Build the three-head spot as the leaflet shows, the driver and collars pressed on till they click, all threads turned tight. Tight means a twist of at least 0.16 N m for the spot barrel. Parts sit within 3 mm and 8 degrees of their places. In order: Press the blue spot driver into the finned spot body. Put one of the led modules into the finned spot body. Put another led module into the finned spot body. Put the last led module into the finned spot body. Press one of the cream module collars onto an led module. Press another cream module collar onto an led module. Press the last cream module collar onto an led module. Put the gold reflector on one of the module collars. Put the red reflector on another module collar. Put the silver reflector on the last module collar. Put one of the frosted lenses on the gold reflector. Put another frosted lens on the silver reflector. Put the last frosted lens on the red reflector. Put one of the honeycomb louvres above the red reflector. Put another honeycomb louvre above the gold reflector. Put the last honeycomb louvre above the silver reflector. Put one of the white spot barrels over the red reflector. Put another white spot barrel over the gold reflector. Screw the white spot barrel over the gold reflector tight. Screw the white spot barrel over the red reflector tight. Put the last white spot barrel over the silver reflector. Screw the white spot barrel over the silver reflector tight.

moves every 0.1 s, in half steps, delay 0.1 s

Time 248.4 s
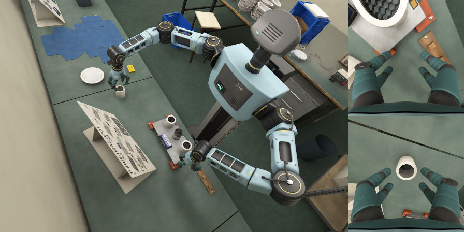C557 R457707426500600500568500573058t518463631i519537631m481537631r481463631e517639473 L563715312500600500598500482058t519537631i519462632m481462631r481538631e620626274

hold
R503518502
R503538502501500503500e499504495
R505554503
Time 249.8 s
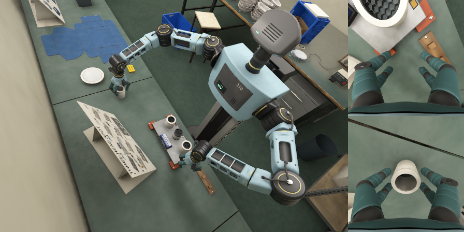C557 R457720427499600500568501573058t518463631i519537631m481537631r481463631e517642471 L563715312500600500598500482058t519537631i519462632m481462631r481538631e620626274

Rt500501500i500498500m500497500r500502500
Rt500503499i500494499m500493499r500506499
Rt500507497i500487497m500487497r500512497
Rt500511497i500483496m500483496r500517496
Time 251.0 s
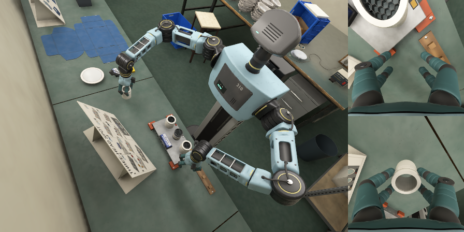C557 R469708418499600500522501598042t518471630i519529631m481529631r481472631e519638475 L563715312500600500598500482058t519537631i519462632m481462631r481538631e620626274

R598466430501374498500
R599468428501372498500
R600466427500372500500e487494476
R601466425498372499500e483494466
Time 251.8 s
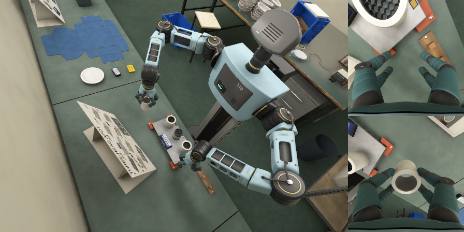C557 R503696392500600500403500524042t518471630i519529631m481529631r481472631e515636469 L563715312500600500598500482058t519537631i519462632m481462631r481538631e620625274

R601470425498374499500
R602472426498374499500
R601478428499374497500
R600482429501374498500
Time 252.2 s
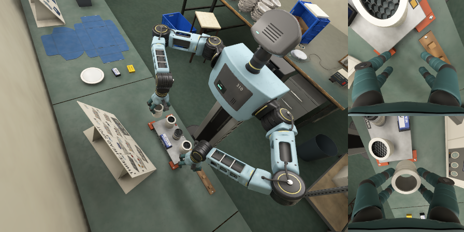C557 R519692379500600500412500453042t518471630i519529631m481529631r481472631e511636458 L563715312500600500598500482058t519537631i519462632m481462631r481538631e620626274

R599488428500374500500
R599494428500376500500
R598500430498378499500
R593504434498384499500
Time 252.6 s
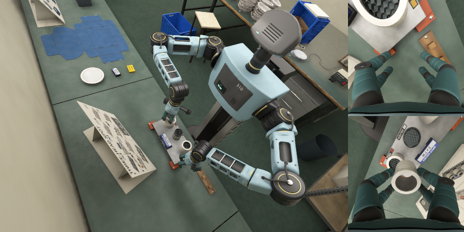C557 R535690367500600501466501406042t518471630i519529631m481529631r481472631e509636441 L563715312500600500598500482058t519537631i519462632m481462631r481538631e620626274

R580508443498400499500
R562514458500422500500
R541514473500448500500
R522508487
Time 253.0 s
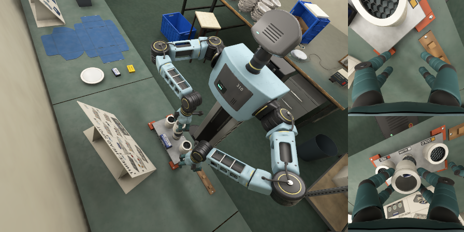C557 R548692358500600501521501402042t518471630i519529631m481529631r481472631e511636425 L563715312500600500598500482058t519537631i519462632m481462631r481538631e620626274

R509502496498490499500
hold
hold
hold
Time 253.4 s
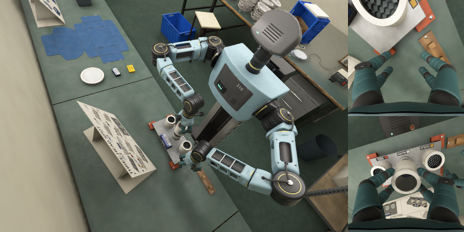C557 R550693356500600501529501404042t518471630i519529631m481529631r481472631e512637422 L563715312500600500598500482058t519537631i519462632m481462631r481538631e620626274

hold
R500500504
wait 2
R500500504
hold
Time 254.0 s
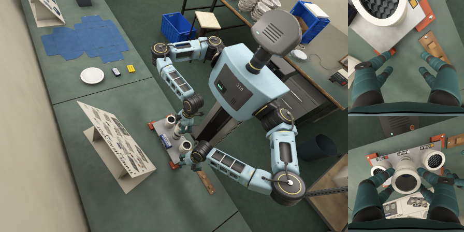C557 R550693357500600501529500404042t518471630i519529631m481529631r481472631e512637423 L563715312500600500598500482058t519537631i519462632m481462631r481538631e620626274

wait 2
R502518504
R502538504
R502554504499500502500
R501558503
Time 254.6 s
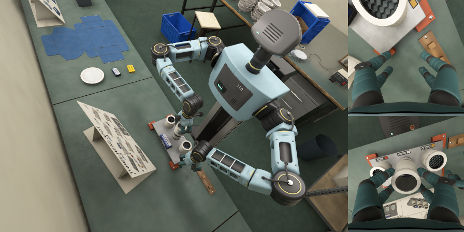C557 R550694357500600501529500404042t518471630i519529631m481529631r481472631e512638423 L563715312500600500598500482058t519537631i519462632m481462631r481538631e620626274

R502560504
R501558503
R501550503t500508499
R501540503
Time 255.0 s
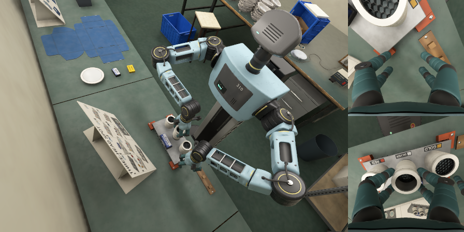C557 R550706357500600500529500404042t518471630i519529631m481529631r481472631e513643423 L563715312500600500598500482058t519537631i519462632m481462631r481538631e620626274

R503524502
hold
hold
R502500504
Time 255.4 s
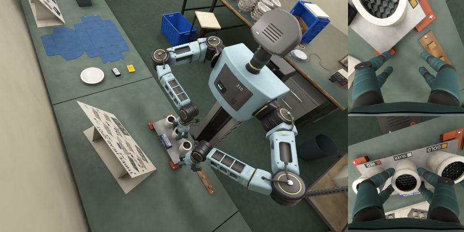C557 R549711357500600500529500404042t519471631i519529631m481529631r481472631e513645423 L563715312500600500598500482058t519537631i519462632m481462631r481538631e620626274

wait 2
R502500504498542499500
R502500504498584499500
R502500504500618500500
R502500504500630500500
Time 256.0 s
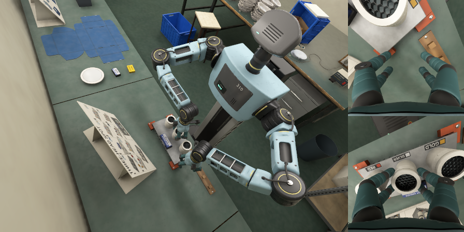C557 R549711357500600500511500401042t519471631i519529631m481529631r481472630e513646424 L563715312500600500598500482058t519537631i519462632m481462631r481538631e620626274

R502500504500632500500
R502500504500634500500
R501500503500632500500
R501500503500632500500
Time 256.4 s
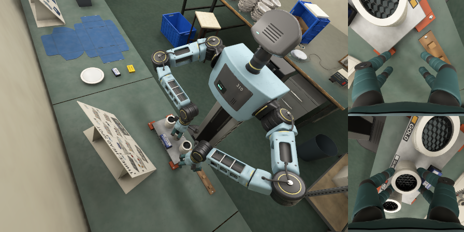C557 R550711357500600500440500420042t519471631i519529631m481529631r481472630e514649424 L563715312500600500598500482058t519537631i519462632m481462631r481538631e620626274

R501500503500632500500
R501500503500632500500
R501500503500632500500
R501500503500632500500
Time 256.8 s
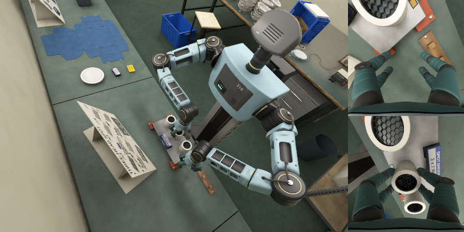C557 R550711357500600501401500483042t519471631i519529631m481529631r481472630e515653425 L563715312500600500598500482058t519537631i519462632m481462631r481538631e620626274

R501500503499632502500
R501500503499632502500
R501500503500632500500
R501500503500632500500
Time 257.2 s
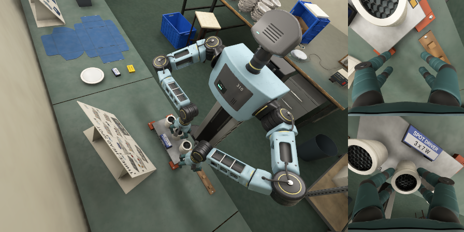C557 R550711357500600500417500556042t519471631i519529631m481529631r481472630e517658426 L563715312500600500598500482058t519537631i519462632m481462631r481538631e620626274

R501500503500632500500e518536506
R501500503500632500500
R501500503500632500500
R501500503500632500500
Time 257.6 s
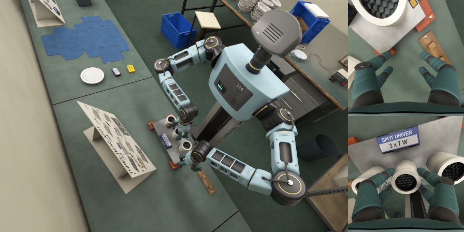C557 R550711357500600500479500598042t519471631i519529631m481529631r481471630e520663427 L563715312500600500598500482058t519537631i519462632m481462631r481538631e620626274

R500500504500630500500e511516502
R500500504500624500500
R500500504500588500500
R500500504500548500500
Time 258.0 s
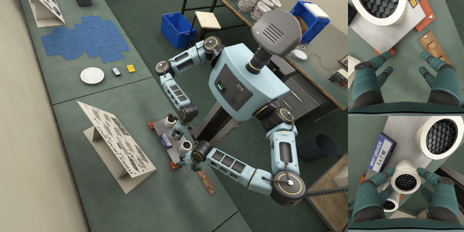C557 R550711357500600500544500590042t519471631i519529631m481529631r481471630e522667428 L563715312500600500598500482058t519537631i519462632m481462631r481538631e620626274

hold
hold
hold
Rt500506499i501489498m501489497r501511498
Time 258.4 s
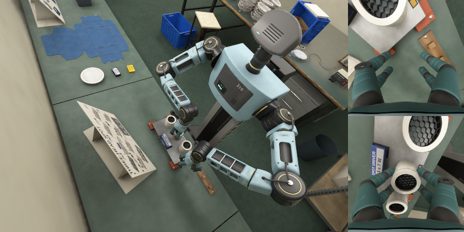C557 R550711357500600500569500573042t519470631i519529631m481529631r481471631e523668428 L563715312500600500598500482058t519537631i519462632m481462631r481538631e620626274

Rt500502499i500496499m500496499r500504499
Rt500499500i500501500m500501500r500499500
Rt500497500i500503500m500503500r500497500
hold
R501500503
R501500503500492500500
R502500501500456500500
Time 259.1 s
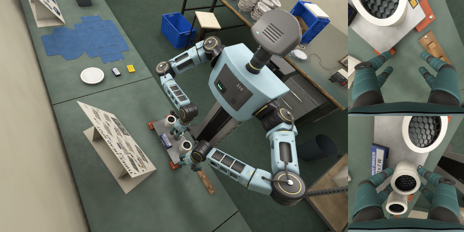C557 R550711357500600500568500573048t519467631i519531631m481532631r481468631e523668428 L563715312500600500598500482058t519537631i519462632m481462631r481538631e620626274

R502498501500416500500
R502498501500384500500
R501498503500370500500m500501500
R501498503500366500500i500501500
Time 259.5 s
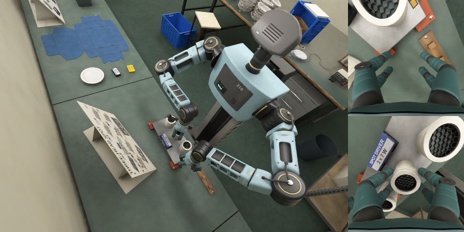C557 R550711357500600500537500593048t519467631i519531631m481532631r481467631e521665427 L563715312500600500598500482058t519537631i519462632m481462631r481538631e620626274

R501498503500364500500
R501498503500364500500
R501500503500366500500
R501500503500366500500
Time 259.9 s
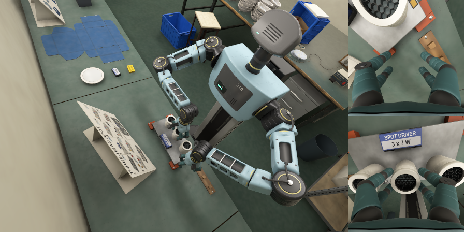C557 R550711357500600500461500592049t519467631i519532631m481532631r481467631e518659426 L563715312500600500598500482058t519537631i519462632m481462631r481538631e620626274

R502500501498366499500
R502498501500364500500r500499500
R501498503500364500500
R501498503500366500500
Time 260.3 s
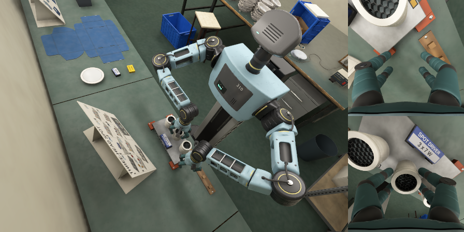C557 R550711357500600500407500538049t519467631i519532631m481532631r481467631e516654425 L563715312500600500598500482058t519537631i519462632m481462631r481538631e620626274

R501498503500366500500
R501500503500366500500
R502498501500366500500
R502500501500366500500
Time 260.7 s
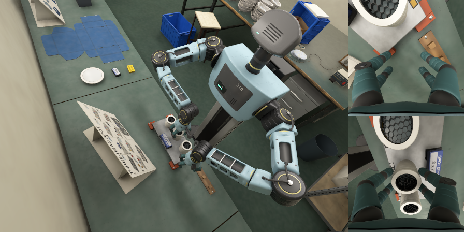C557 R550711357499600500412499453049t519467631i519533631m481532631r481467631e514649424 L563715312500600500598500482058t519537631i519462632m481462631r481538631e620626274

R501498503500364500500
R501498503500364500500
R501498503500364500500
R502500501500366500500
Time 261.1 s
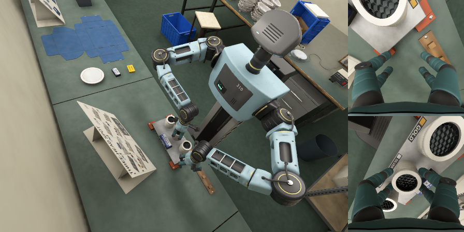C557 R550711357499600500461500408049t519467631i519533631m481533631r481467631e513645423 L563715312500600500598500482058t519537631i519462632m481462631r481538631e620626274

R502500501500372500500
R502500501500408500500
hold
hold
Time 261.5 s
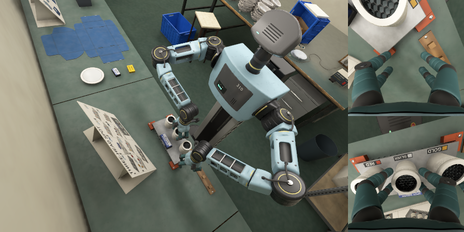C557 R550711357500600499536500407049t519467631i519533631m481533631r481467631e513642422 L563715312500600500598500482058t519537631i519462632m481462631r481538631e620626274

hold
hold
Rt500505500i500495500m500495500r500505500
hold
Rt500505500
